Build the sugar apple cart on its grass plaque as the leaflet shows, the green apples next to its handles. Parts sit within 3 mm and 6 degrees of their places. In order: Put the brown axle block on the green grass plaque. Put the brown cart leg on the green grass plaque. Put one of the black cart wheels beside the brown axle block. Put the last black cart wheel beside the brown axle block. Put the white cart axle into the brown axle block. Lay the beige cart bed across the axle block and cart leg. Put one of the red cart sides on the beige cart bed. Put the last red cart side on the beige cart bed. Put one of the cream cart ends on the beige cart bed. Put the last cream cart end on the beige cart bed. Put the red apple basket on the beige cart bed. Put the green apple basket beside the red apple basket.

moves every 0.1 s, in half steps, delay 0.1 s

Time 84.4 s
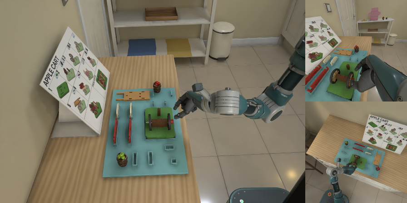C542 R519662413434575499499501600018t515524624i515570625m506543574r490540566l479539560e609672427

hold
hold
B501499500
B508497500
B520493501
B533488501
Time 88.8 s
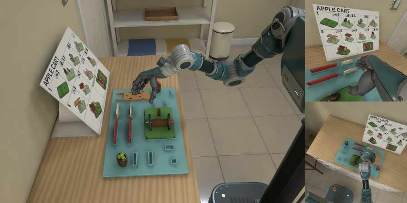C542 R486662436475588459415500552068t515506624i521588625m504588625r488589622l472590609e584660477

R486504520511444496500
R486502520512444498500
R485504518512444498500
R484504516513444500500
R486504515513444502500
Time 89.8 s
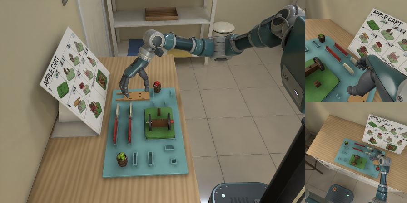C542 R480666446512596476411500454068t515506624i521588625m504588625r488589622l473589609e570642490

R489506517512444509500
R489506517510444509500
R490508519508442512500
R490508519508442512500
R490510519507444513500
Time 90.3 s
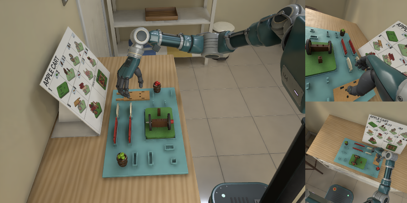C542 R476668452512599491445499417068t515506624i521588625m504588625r488589622l473589609e559636487

R488510521507444513500
R488514526505444513500
R487516524502446512500
R490518520501456510500
R494516513503468508500
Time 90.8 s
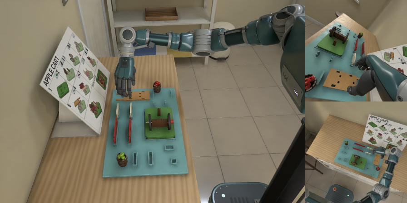C542 R472672458504600498491498400068t515506624i521588625m504588625r488589622l473589609e549629480

R498512507502480506500
R501506504501490504500
R503502501501496502500
hold
hold
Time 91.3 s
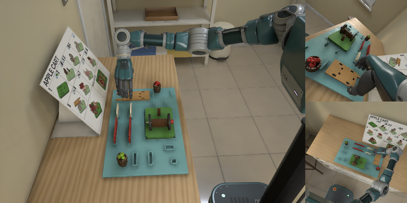C542 R471675461501600499504499400068t515506624i521588625m504588625r488589622l473589609e547627479

hold
hold
R503496497
R505496496
hold
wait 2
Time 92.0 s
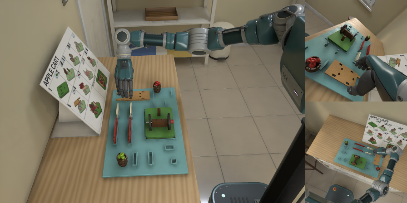C542 R471674460501600499504499400068t515506624i521588625m504588625r488589622l473589609e547627479

R503500497
R503504497
R503508497
R503510497
R503508497
R504508499
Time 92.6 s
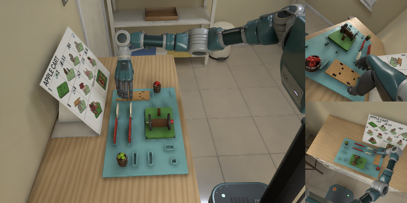C542 R471676460501600499504499400068t515506624i521588625m504588625r488589622l473589609e547628478

R504508499
R503510497
R503510497
R504508499
R504508499
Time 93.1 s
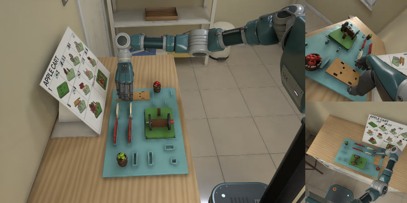C542 R471679460501600499504499400068t515506624i521588625m504588625r488589622l473589609e547628478

R504508499
R503508497
R503506497
R503504497
R502502499
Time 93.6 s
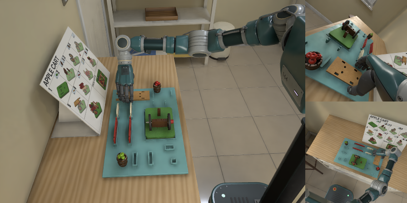C542 R471681460501600499504499400068t515506624i521588625m504588625r488589622l473589609e547629477

R502502499
R504502499
R503504497
R503506497
R504498499
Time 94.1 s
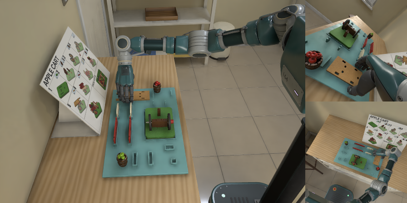C542 R471682460501600499504499400068t515505624i521588625m504588625r488589622l473589609e546629477

R504498499
hold
hold
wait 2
Rt500506500i500495500m500495500r500495500l500497500
R503500497l500497500
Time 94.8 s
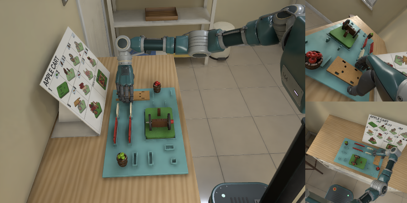C542 R471682460501600499504499400067t515506624i521587625m504587625r488588622l473587610e547629477

Rt500506500i500495500m500495500r500495500l500498499
Rt500506500i500495500m500495500r500495500
R503500497i500495500m500495500r500495500
Rt500506500i500495500m500495500r500495500l499498499
Rt500501500i500495500m501500500r500495500l499495500
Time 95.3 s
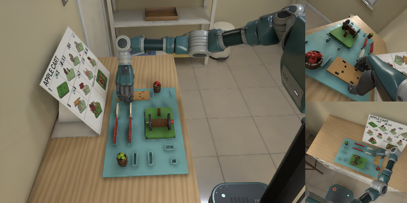C542 R471682460501600499504499400056t515509624i521580625m504580625r488579622l473584609e547629477

Rt500505500i500499500m501500500r500496500l500493500
Rt500510500i500498500m500499500
Rt501515499i500496499m500497499r500499500
hold
Ri500494499m500496499l500498500
hold
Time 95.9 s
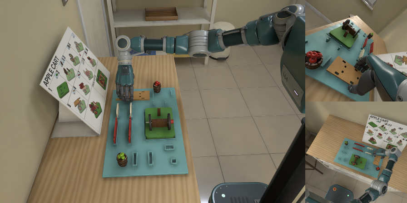C542 R471682460501600499504499400054t515510624i521579625m504579625r488578622l473577609e547629477

hold
Rt500513499
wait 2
R503488497
R503476497
R503468497
R504472499
R504480499
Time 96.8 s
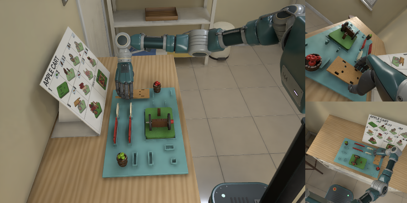C542 R471677460501600499504499400054t515511624i521579625m504579625r488578622l473576609e547628478

R503488497
R503494497
hold
hold
R511486488500510500500
R521474476500520500500
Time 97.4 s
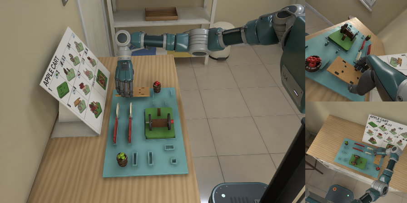C542 R471676460501600499504499400054t515510624i521579625m504579625r488578622l473576609e547628478

R528470467500530500500
R532474463500536500500
R532480463500538500500
R530482466499538498500
R527484467499538498500
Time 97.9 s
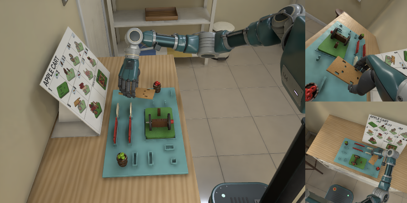C542 R478670453500600499478499403054t515511624i521579625m504579625r488578622l473576609e559636486

R525486470500538500500
R525488470500538500500
R525488470500538500500
R523488470500538500500
R523488470500538500500
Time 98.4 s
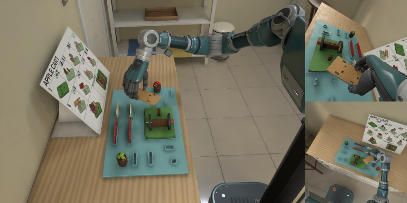C542 R484667445500600499446500416054t515511624i521579625m504579625r488578622l473576609e569641490

R524490472499538498500
R524490472499540498500
R523490470500540500500
R525490470500538500500t499513499m500497500r500498499
R527492469500538500500
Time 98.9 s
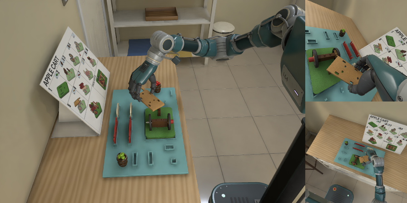C542 R490664438500600499418499442054t515511624i521579625m504579625r488578622l473576609e576645491

R527490467500538500500
R526492465499538498500
R528492465499538498500
R531494461502538499500
R534494458502536499500
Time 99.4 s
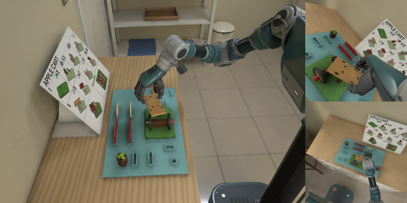C542 R496662430501600498405500470054t514511624i521579625m504580625r488578621l473576609e576649487

R530500464500530500500
R522506473500520500500
R515508482500512500500
R509504488500506500500
hold
